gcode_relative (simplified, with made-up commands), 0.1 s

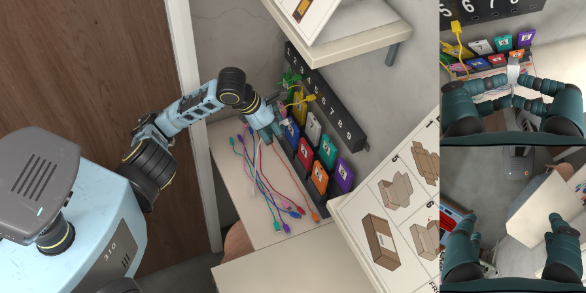R 330 -81 565, 0 0 -100, 0 100 0, 112, tips 19 -66 131, 19 66 131, -19 66 131, -19 -66 131. L 235 556 335, 44 32 -84, 59 -81 0, 9, tips 19 12 106, 19 -13 107, -19 -6 106, -19 4 106. Base. Camera 502 -124 1240, -34 50 -80, 87 49 -6

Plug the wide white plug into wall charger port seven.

T2 G91 G1 X0.0 Y0.0 Z0.0 A0.0 B0.0 C0.0 S0.0
